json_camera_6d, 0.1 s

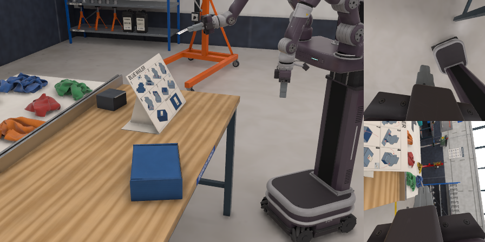R 44 -487 2170, -94 30 -14, -21 -87 -45, 0. L 458 -120 1857, 1 91 40, 23 -40 89, 0. Base. Camera 821, -1 -91 -41
{"right": {"position": [0.044, -0.487, 2.170], "rotation": [0.253, 0.399, -0.881, -0.208, -0.867, -0.452], "gripper": 0.000}, "left": {"position": [0.458, -0.120, 1.857], "rotation": [-0.973, -0.083, 0.214, 0.229, -0.396, 0.889], "gripper": 0.000}, "base": [0.000, 0.000, 0.000]}

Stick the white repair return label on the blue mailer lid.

{"right": {"position": [0.044, -0.487, 2.170], "rotation": [0.253, 0.399, -0.881, -0.209, -0.867, -0.452], "gripper": 0.000}, "left": {"position": [0.458, -0.119, 1.857], "rotation": [-0.973, -0.083, 0.214, 0.229, -0.395, 0.889], "gripper": 0.001}, "base": [0.020, 0.023, -0.009]}
